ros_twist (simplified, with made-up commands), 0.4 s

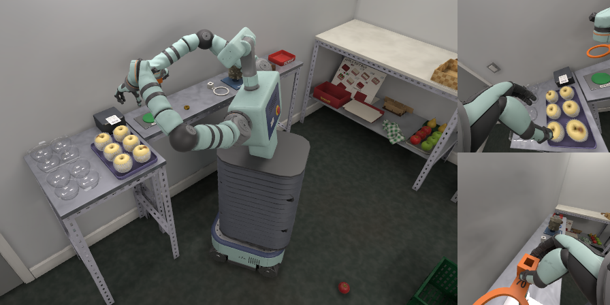R 575 -95 1071, 53 -28 -80, -46 -89 0, 23, tips 13 19 105, 17 55 105, 2 55 104. L 468 304 1201, 0 -17 -99, -100 0 0, 58, tips 12 -4 104, 18 -75 105, 3 -75 106. Base. Camera -249 1233 1947, 23 -70 -67, -94 -33 1

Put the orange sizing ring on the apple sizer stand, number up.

right_twist: {linear: {x: 0.000, y: -0.001, z: -0.087}, angular: {x: 0.00, y: 0.00, z: 0.00}}
right_gripper: {position: 0.008}
right_thumb: {thumb_x: 0.000, thumb_y: 0.000, thumb_z: 0.000}
right_index: {index_x: 0.000, index_y: 0.001, index_z: 0.003}
right_middle: {middle_x: 0.000, middle_y: 0.000, middle_z: 0.000}
left_twist: {linear: {x: 0.000, y: 0.000, z: 0.000}, angular: {x: 0.00, y: 0.00, z: 0.00}}
left_gripper: {position: 0.058}
left_thumb: {thumb_x: 0.000, thumb_y: 0.000, thumb_z: 0.000}
left_index: {index_x: 0.000, index_y: 0.000, index_z: 0.000}
left_middle: {middle_x: 0.000, middle_y: 0.000, middle_z: 0.000}
cmd_vel: {linear: {x: 0.000, y: 0.000}, angular: {z: 0.000}}
